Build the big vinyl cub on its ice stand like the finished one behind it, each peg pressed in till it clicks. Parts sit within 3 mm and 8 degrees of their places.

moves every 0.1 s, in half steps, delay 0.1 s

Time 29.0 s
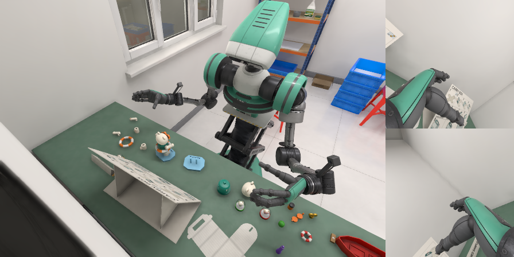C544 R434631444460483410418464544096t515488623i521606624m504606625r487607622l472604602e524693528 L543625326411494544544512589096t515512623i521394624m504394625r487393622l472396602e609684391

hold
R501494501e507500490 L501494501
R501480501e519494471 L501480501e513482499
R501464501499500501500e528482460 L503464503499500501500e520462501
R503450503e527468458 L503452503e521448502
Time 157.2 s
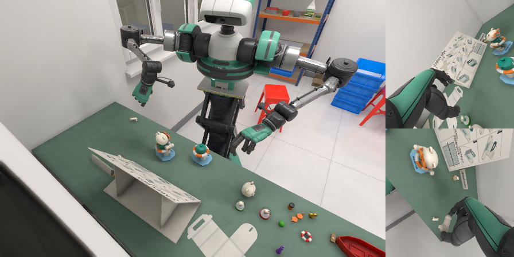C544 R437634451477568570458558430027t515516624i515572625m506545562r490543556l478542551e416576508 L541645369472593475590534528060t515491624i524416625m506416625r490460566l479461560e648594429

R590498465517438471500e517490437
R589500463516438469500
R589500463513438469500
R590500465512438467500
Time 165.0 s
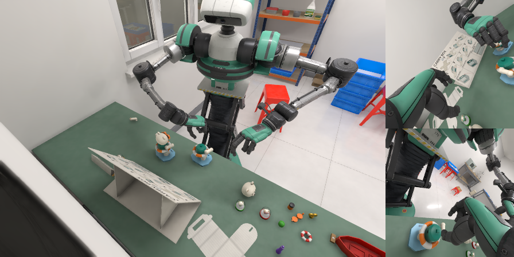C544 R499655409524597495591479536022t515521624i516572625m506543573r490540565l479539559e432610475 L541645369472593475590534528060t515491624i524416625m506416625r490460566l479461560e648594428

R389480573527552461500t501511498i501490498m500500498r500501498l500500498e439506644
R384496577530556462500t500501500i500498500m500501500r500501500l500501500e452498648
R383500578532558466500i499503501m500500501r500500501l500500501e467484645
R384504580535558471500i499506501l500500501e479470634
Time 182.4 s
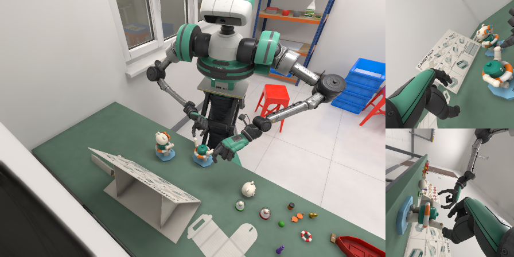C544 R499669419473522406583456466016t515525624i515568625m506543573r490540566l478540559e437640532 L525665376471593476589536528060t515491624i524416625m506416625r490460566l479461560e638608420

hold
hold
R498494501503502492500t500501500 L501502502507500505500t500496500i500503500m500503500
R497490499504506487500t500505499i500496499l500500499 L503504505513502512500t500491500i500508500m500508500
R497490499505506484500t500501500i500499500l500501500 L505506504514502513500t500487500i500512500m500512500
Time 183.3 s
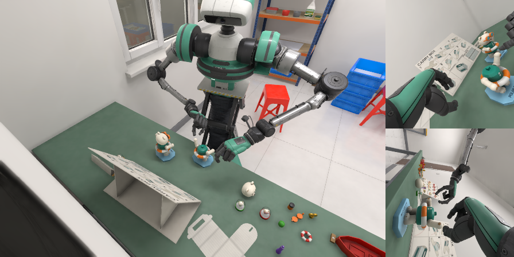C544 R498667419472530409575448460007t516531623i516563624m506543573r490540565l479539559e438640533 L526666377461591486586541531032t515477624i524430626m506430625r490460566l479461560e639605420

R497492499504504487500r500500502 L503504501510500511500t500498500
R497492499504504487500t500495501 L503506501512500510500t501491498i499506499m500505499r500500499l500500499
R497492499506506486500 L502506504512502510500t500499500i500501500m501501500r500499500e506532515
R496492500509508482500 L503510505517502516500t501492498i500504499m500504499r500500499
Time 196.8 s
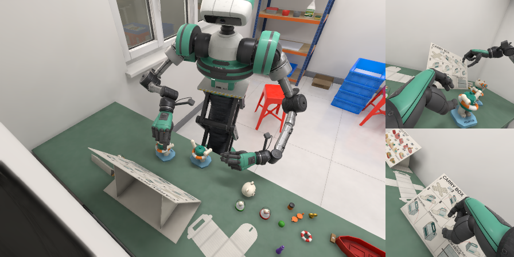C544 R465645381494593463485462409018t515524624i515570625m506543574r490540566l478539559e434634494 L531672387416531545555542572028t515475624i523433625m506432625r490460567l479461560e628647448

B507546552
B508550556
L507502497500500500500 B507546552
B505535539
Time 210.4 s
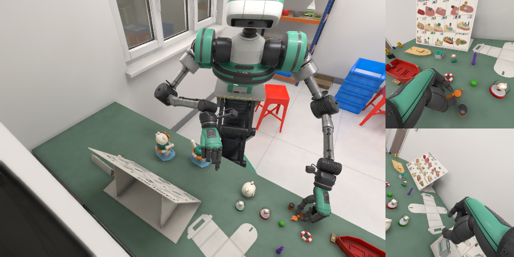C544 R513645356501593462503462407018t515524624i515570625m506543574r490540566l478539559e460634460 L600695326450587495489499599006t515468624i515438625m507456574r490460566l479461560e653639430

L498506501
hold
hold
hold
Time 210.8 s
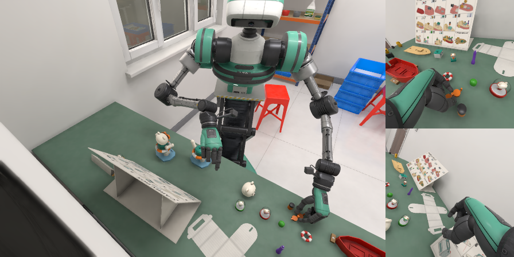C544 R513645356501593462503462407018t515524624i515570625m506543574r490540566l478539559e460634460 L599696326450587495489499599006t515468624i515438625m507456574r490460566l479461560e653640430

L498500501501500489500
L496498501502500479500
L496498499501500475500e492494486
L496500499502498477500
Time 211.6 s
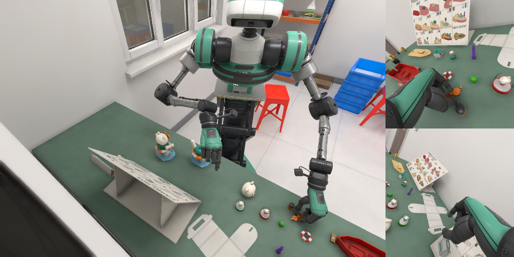C544 R513645356501593462503462407018t515524624i515570625m506543574r490540566l478539559e460634460 L599697326468595497488499599006t515468624i515438625m507456574r490460566l479461560e650639427

hold
hold
Lt500494500i500505500
hold
Lt500494500i500506500
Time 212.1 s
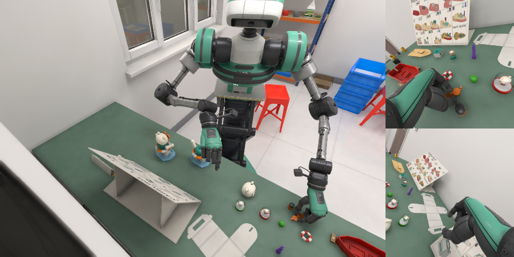C544 R513645356501593462503462407018t515524624i515570625m506543574r490540566l478539559e460634460 L599697326468595497488499599003t515466625i516441626m507456574r490460566l479461560e650639427

Lt500495500i501506500
Lt500499499i500502499
Lt501494498i501506498m500500499r500500499l500500499
Lt501489496i502510496m500500497r500500497l500500497
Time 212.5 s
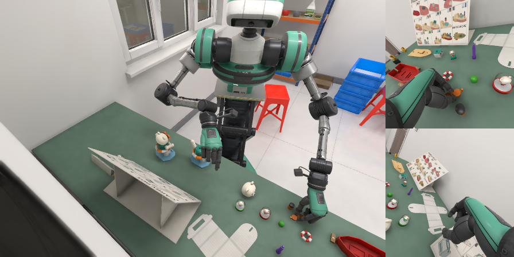C544 R513645356501593462503462407018t515524624i515570625m506543574r490540566l478539559e460634460 L599697326468595497488499599000t515463625i516444626m507456574r490460566l479461560e650639427

Lt501487495i502513495l501500497
Li502512495m500500497r500500497
Lt501487496i502513495m500500497r500500497l501499497
Lt502487496m500500497
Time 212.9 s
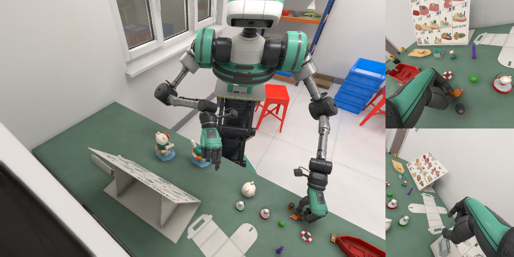C544 R513645356501593462503462407018t515524624i515570625m506543574r490540566l478539559e460634460 L599697326468595497488499599000t514462624i516445625m507456571r491460563l479461557e650639427

Lm500500497r499500497
Lm500500497r499500497l500500498
L500498500
L500494500m500500497r500499497l500500498
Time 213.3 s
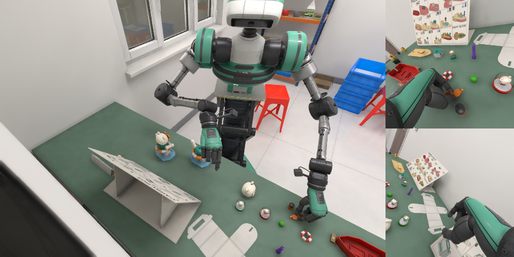C544 R513645356501593462503462407018t515524624i515570625m506543574r490540566l478539559e460634460 L599697326468595497488499599000t514462624i516445625m507456567r490460559l479460554e650639427

L500488500
L500482500
L500476500m500499498r500499499l500499499
L498468501
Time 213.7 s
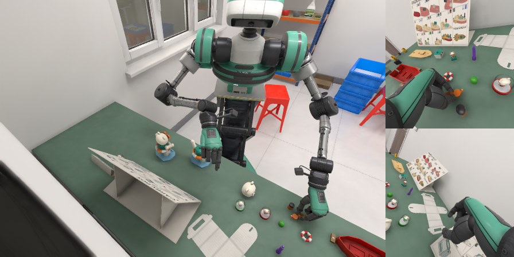C544 R513645356501593462503462407018t515524624i515570625m506543574r490540566l478539559e460634460 L599694326468595497488499599000t514462624i516445625m507456565r490459557l479460552e651639427

L500462500
L501456502t503488496r500499499l500499499
L502458501
L500472500
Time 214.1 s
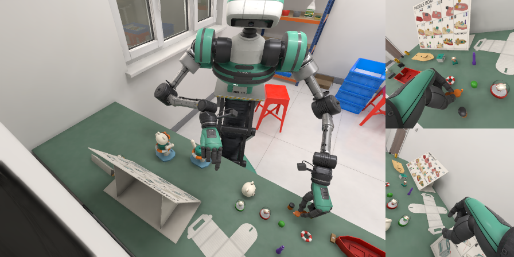C544 R513645356501593462503462407018t515524624i515570625m506543574r490540566l478539559e460634460 L599686326468595497488500599000t515462624i516445625m507455563r490458556l478458551e652637426

hold
hold
hold
R503500512501492502500 L499486502500502500500
R505498526499482502500 L493470506
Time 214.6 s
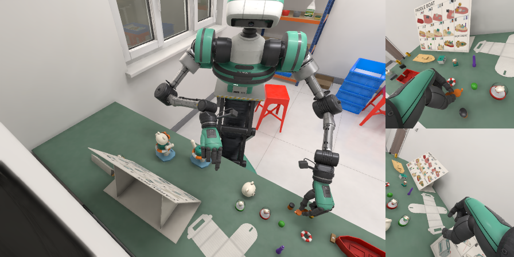C544 R513645356501593462503462407018t515524624i515570625m506543574r490540566l478539559e460634460 L599684326468595497488499599000t515462624i516445625m507455563r490458556l478458551e653636426

R507498550500466506500 L482442517500506500500
R510498568498454509500 L465422532500512500500
R513500577498446509500 L447414548498520501500e520480497
R512500575500446508500 L431426560498524501500e514484496
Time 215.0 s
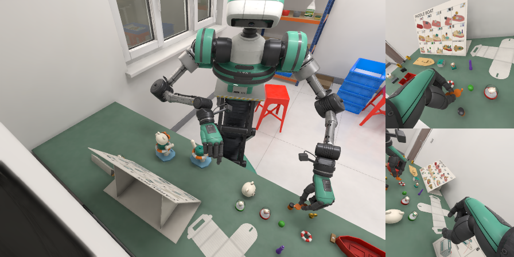C544 R515645364505592462524462410018t515524624i515570625m506543574r490540566l478539559e453630467 L595675329468595498492500600000t515462624i516445625m507455563r490458556l478458551e655634426

R510500559500458506500 L418454572500528500500e504494499
R508498537499472504500 L408478581500532500500
R505500517501486502500 L403496584500536500500
L401500585500536500500
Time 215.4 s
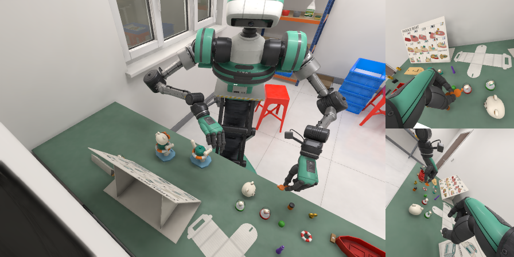C544 R517645376511592463550463422018t515524624i515570625m506543574r490540566l478539559e445622476 L580664343468595503511501599000t515462624i516445625m507455563r490458556l478458551e657633426

L399500585501536502500
L399500587499534502500
L401504585498534501500
L404514582498532501500
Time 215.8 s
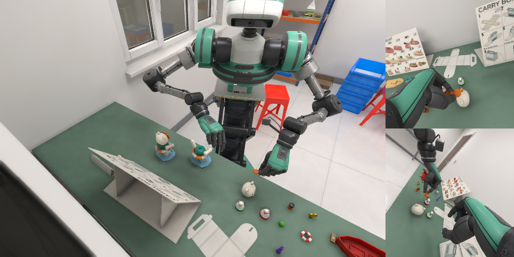C544 R518645377511593464552464423018t515524624i515570625m506543574r490540566l478539559e444621476 L560664360469595510535502594000t515462624i516445625m507455563r490458556l478458551e652636425

L416538573500530500500
L429566561500526500500
L445588548501520502500
L456596537501514502500e478526516
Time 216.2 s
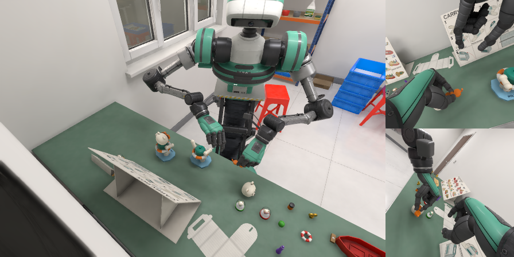C544 R518645377511593464552464423018t515524624i515570625m506543574r490540566l478539559e444621476 L542671375472595515553502585000t515462624i516445625m507455563r490458556l478458551e644642426

L471590524500510500500
L485576512
L495554505
L499534502
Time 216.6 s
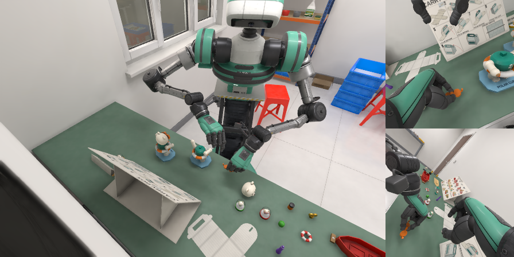C544 R518645377511593464552464423018t515524624i515570625m506543574r490540566l478539559e444621476 L536689381474595517560502580000t515462624i516445625m507455563r490458556l478458551e640646429

R501500502 L500514500
hold
hold
hold
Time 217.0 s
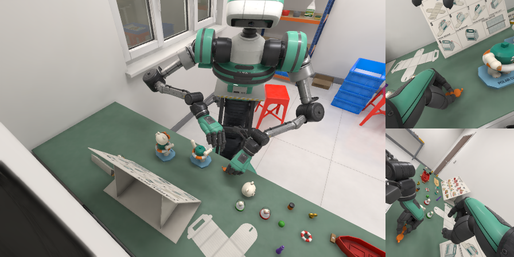C544 R518645377511593464552464423018t515524624i515570625m506543574r490540566l478539559e444621476 L536693381473595517560502580000t515462624i516445625m507455563r490458556l478458551e639647430

L502502499
L502506499
L501510498
L499512498
L500512500499500502500
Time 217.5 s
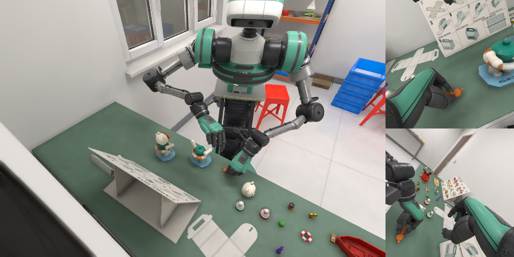C544 R518645377511593464552464423018t515524624i515570625m506543574r490540566l478539559e444621476 L536695381474595517560502580000t515462624i516445625m507455563r490458556l478458551e639647430

L500512500t501487496r499499500
L500512500
L499510498
L500512500
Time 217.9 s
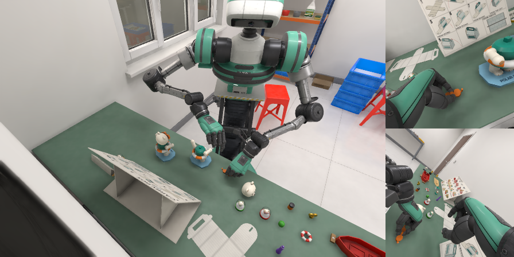C544 R518645377511593464552464423018t515524624i515570625m506543574r490540566l478539559e444621476 L535697381472595516560504580000t515462624i516445625m507455563r490457556l478458551e639648431

L500498500
L501498502
hold
hold
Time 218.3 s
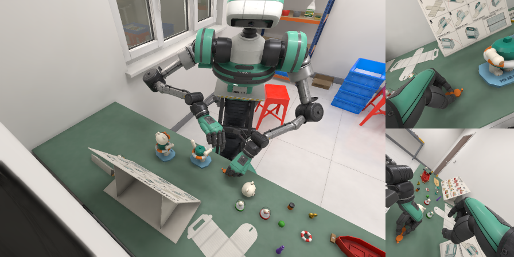C544 R518645377511593464552464423018t515524624i515570625m506543574r490540566l478539559e444621476 L535697381472595517560503580000t515461624i516445625m507455563r490457556l478458551e639648431

hold
hold
Lt501493498i501507498
L502498499t500499500i500501500
Lt500501500i500499500
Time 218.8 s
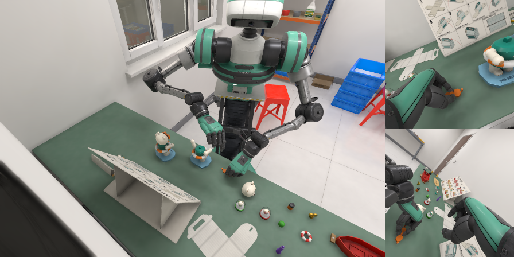C544 R518645377511593464552464423018t515524624i515570625m506543574r490540566l478539559e444621476 L535697381472595517560503580000t515462624i516444626m507455563r490457556l478458551e639648431

Lt500502500i500499500
Li500498499
L500498500t500503500i500498500
L498490501t500508500i499492500m500500502r500501502l500501501
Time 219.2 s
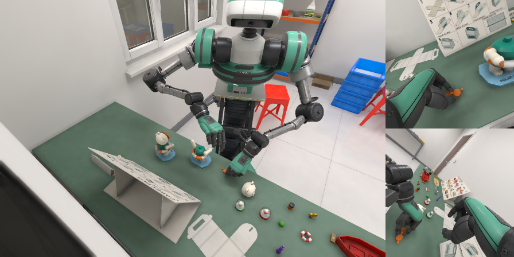C544 R518645377511593464552464423018t515524624i515570625m506543574r490540566l478539559e444621476 L536696381473595517560503580000t515464625i516442625m507455563r490457556l478458551e639648431

L500480500t500508500i499492500m500501506r500500504l501502505
L500464500m500501504r500501504l500501504
L500454500m500501507r500502506l501502504
L500456500l501502503
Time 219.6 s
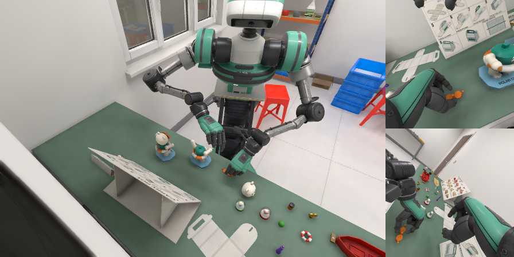C544 R518645377511593464552464423018t515524624i515570625m506543574r490540566l478539559e444621476 L536692381472595516560503580012t515472625i515435625m507456568r490458560l478460555e640647430

L500470500m499501505r500501504l501501503
L500484500m499500502
Lm500500502r500500502l500500502
Lm500500501
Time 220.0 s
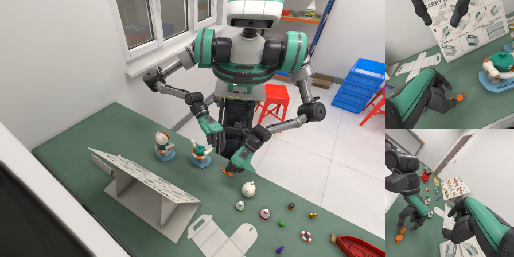C544 R518645377511593464552464423018t515524624i515570625m506543574r490540566l478539559e444621476 L536686380472595517560503580012t515472625i515434625m506457573r490460565l479461558e640646429

Ll500500501
hold
Rt500499500i500501500m500500501
Rt500491502i501510502m500501512
Rt500479502i503522502m499515535
Rt500470500i507530499m498537547
Rt501473497i506525497m500557537
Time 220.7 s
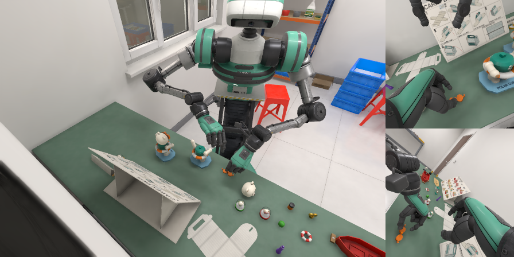C544 R518645377511593464552464423033t514515626i516581628m506544589r490540566l478539559e444621476 L536686380472595517560503580012t515472625i515434625m506457574r490460566l478461559e640646429

Rt501483497i505514497m502546516
Rm502530502
Rt500497499
Rm500505500
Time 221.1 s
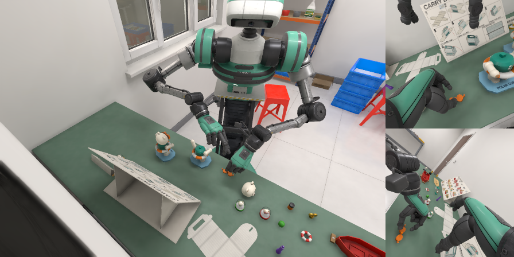C544 R518645377511593464552464423096t515489623i523605624m506601625r490540566l478539559e444621476 L536686380472595517560503580012t515472625i515434625m506457574r490460566l478461559e640646429

R504502499501504498500t500505501i500495501m500495500 L506492498498502499500
R511506495502512493500t500509501i500493501m500495500 L517478495496508499500
R524516489507524486500i500493501m500495500 L542462487487518499500
R537528482510540477500i500496500m500495500 L572450474477530500500
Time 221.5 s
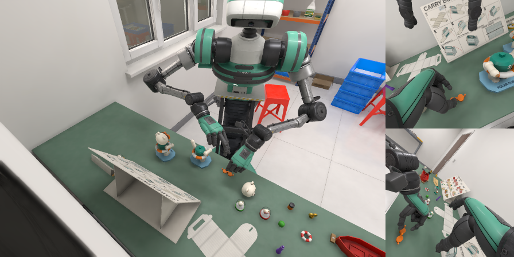C544 R518646376512593465549464421094t515493624i523601625m506602625r490540566l478539559e445623475 L537685380473595516561504579012t515472625i515434625m506457574r490460566l478461559e642645428

R547536475515552471500t500506501i500497500 L600454464466542499500
R553538473516558467500t499500500i500499500 L620472459460552498500
R553538473516556467500 L626490460460556498500
R548536477514552469500t500498500 L621498459461552500500e579420516
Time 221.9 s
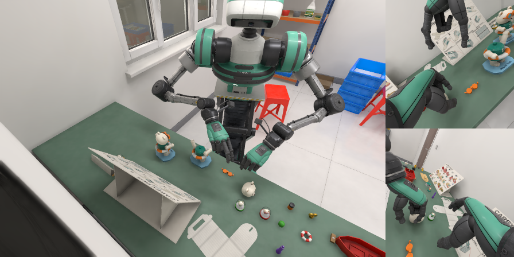C544 R527652372519593468514466407082t515499625i523596625m506597625r490540566l478539559e457637470 L555677374477597502580518557012t515472625i515434625m506457574r490460566l478461559e659633428

R544534478514550474500t500499500 L613502459463548500500
R544534478513552472500 L609514460464546497500
R548536477515554471500e593538477 L604524463465546499500
R549540476516554469500 L586530473473538499500
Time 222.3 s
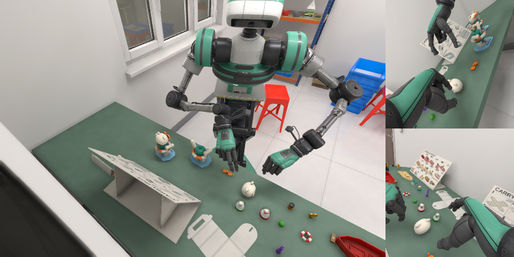C544 R536659367527591469474476406085t515497624i523597625m506597625r490540566l478539559e475649466 L578677365475596485594527521012t515472625i515434625m506457574r490460566l478461559e671621432

R549542476516554469500e588520474 L557526480481528499500
R540552481514546474500e562510477 L526518491489516499500
R527558484507534481500e539504485 L510508497
R514552492504520491500
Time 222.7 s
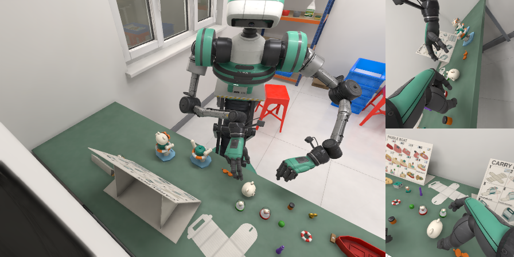C544 R546668363535588468439495421085t515497624i523597625m506597625r490540566l478539559e491653461 L591682360471593477596529497012t515472625i515434625m506457574r490460566l478461559e672623435

R506538498
R501522502
R500510500
R500504500
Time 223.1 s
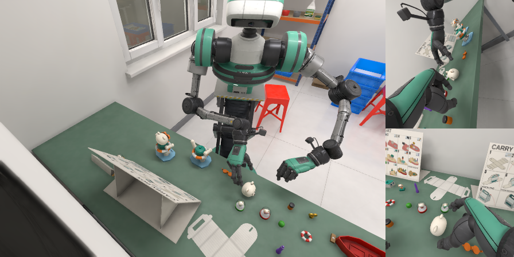C544 R548677362536587466432499426085t515497624i523597625m506597625r490540566l478539559e495654462 L591682360471593476596529497012t515472625i515434625m506457574r490460566l478461559e672623435

hold
hold
hold
R499504496
R500512492501500498500
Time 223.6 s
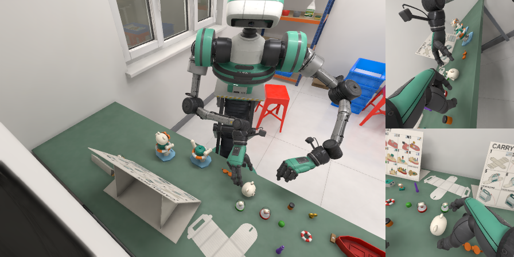C544 R548677362536587466433499426085t515497624i523597625m506597625r490540566l478539559e495654462 L591682360472593477596528497012t515472625i515434625m506457574r490460566l478461559e672623435

R502524485501502498500
R505532482
R509538481500502500500
R512540482
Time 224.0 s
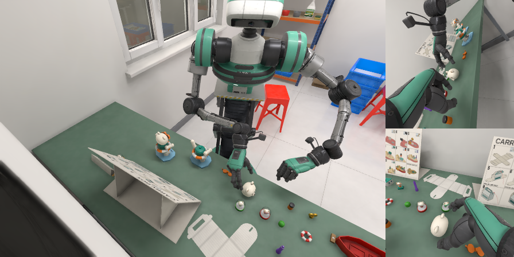C544 R549682359537587467432501427085t515497624i523597625m506597625r490540566l478539559e496654461 L591682360472593477596528497012t515472625i515434625m506457574r490460566l478461559e672623435

R513540486
R511536489
R510526491
R507516494e506496490
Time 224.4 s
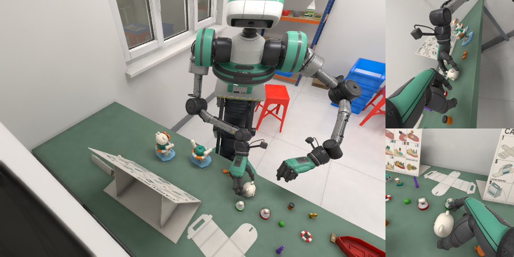C544 R551690356536587466432501427085t515497624i523597625m506597625r490540566l478539559e500654460 L591682360472593477596528497012t515472625i515434625m506457574r490460566l478461559e672623435

R503508497
hold
hold
hold
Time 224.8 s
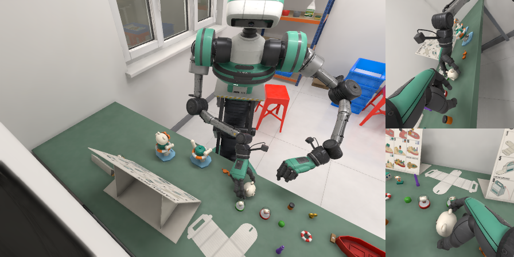C544 R552692355537587466432500427085t515497624i523597625m506597625r490540566l478539559e500654459 L591682360472593477596528497012t515472625i515434625m506457574r490460566l478461559e672623435

Rt500505500i501495500m500495500
hold
Ri500496500m500495500
Rt500504500i500496500m500495500
Rt500504500i500495500m500495500
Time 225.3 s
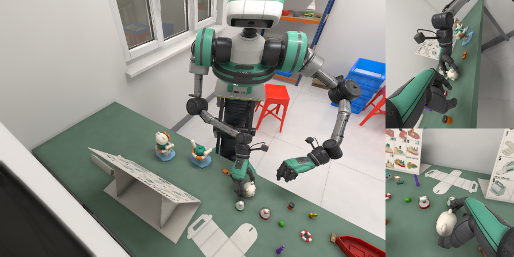C544 R552692355536587466432501427075t515502624i524592626m506592625r490540566l478539559e500654459 L591682360472593477596528497012t515472625i515434625m506457574r490460566l478461559e672623435

Rt500504500m500495500
Rt500504500i500495500m500495500
Rt500504500i500495500m500495500
Rt500504500i500495500m500495500
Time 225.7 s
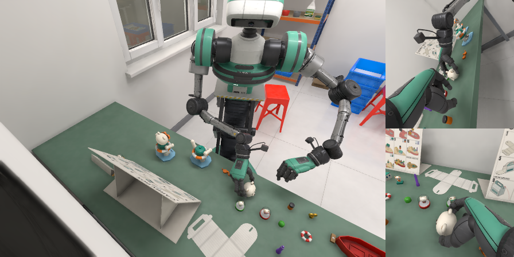C544 R552692355536587466432501427064t515507624i524586625m506585625r490540566l478539559e500654459 L591682360472593477596528497012t515472625i515434625m506457574r490460566l478461559e672623435

Rt500504500i500495500m500495500
Rt500501500i499500500m500499500
Rt501515499i499494500m500494499r500500499l501500499
Rt502531495i499486498m500487497r500500497l501500497
Rt503542490i499480497m500481495
Rt503539491r500500497l501500497
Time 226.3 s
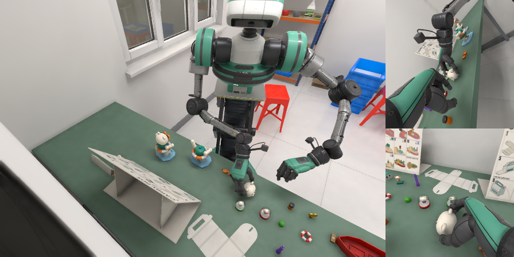C544 R552692355536587466432501427058t515510624i524583626m506583625r490540565l479539558e500654459 L591682360472593477596528497012t515472625i515434625m506457574r490460566l478461559e672623435

Rt503541489i498477496m500478494r500500497l501501497
hold
Rr500500497l500500498
Rr500500497l500500498
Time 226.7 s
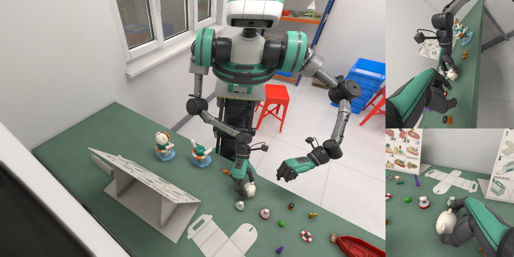C544 R552692355536587466432501427056t515511624i525582625m507582625r490540561l479540554e500654459 L591682360472593477596528497012t515472625i515434625m506457574r490460566l478461559e672623435

R500498500
R500486500
R498472501501500502500r500501498l500501499
R499452502500496506500
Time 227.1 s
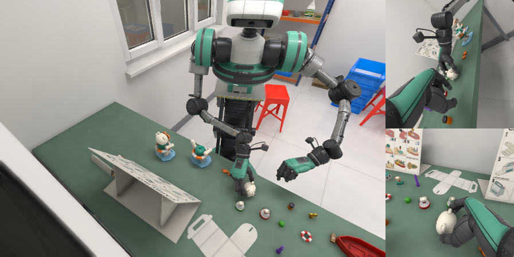C544 R552690355536587466432500427056t515511624i525582625m507582625r490540558l479540553e500654459 L591682360472593477596528497012t515472625i515434625m506457574r490460566l478461559e672623435

R496442507502490514500
R493450514502478529500r499501499l500501499
R489468522501468541500
R486484526502460551500e458482484
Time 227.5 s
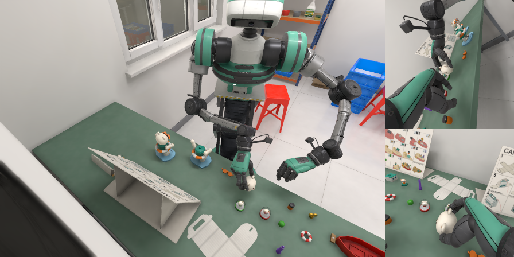C544 R551681357527592470440492421056t515511624i525582625m507582625r490541557l478541551e498652457 L591682360472593477596528497012t515472625i515434625m506457574r490460566l478461559e672623435

R487490528501458556500r500502499e457480485
R486494531501456558500e457480487
R486496533501456558500e460482490
R486496533501456558500e461480492
